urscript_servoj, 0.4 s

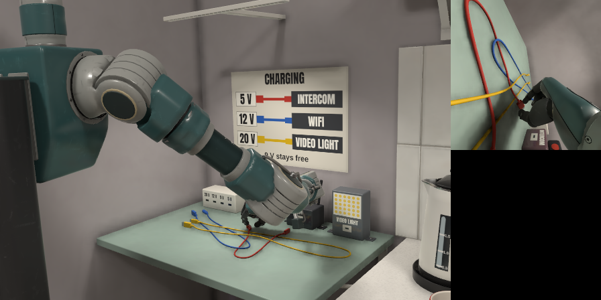R joints 33 38 -31 59 112 -73 -136, 590 -202 23, 52 42 -75, -37 90 25, 5, tips 15 33 124, 15 63 126, 6 44 74, -10 40 66, -21 39 60. Torso joints 852. Base. Camera -595 -589 455, 92 36 -17, 35 -93 -5
servoj([0.5731, 0.6629, -0.5374, 1.0311, 1.9537, -1.2742, -2.3792])
rq_move(241)
set_thumb([0.015, 0.033, 0.124])
set_index([0.015, 0.063, 0.126])
set_middle([0.006, 0.044, 0.074])
set_ring([-0.010, 0.040, 0.066])
set_little([-0.021, 0.039, 0.060])
set_torso([0.852])
set_base([0.000, 0.000, 0.0000])

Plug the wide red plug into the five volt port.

servoj([0.5512, 0.6678, -0.5480, 1.0859, 1.9197, -1.2280, -2.3608])
rq_move(242)
set_index([0.015, 0.062, 0.125])
set_base([0.000, 0.000, -0.0001])
